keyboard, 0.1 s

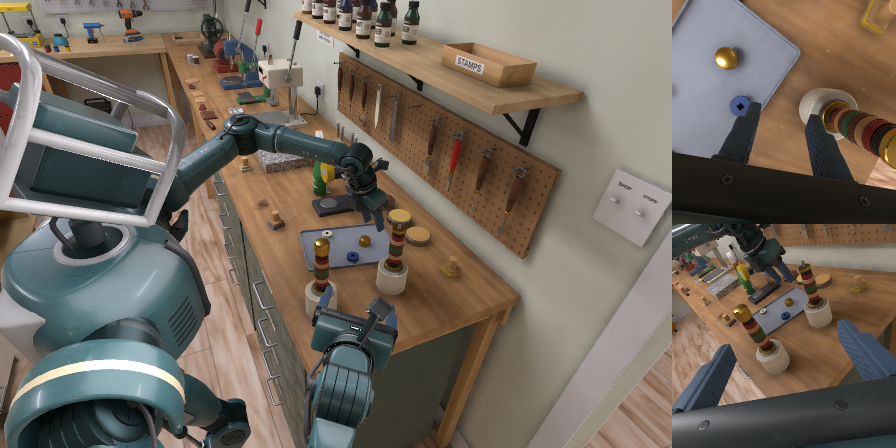R 54 498 457, 16 28 95, 97 16 -21, 98. L 120 613 857, 28 95 14, 57 -5 -82, 44. Base. Camera 778, 2 59 81, 100 -3 0

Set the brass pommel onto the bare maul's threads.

R> d7 f16 w17 k1 l1 x1 L> a1 f7 w7 k1 q2 j1
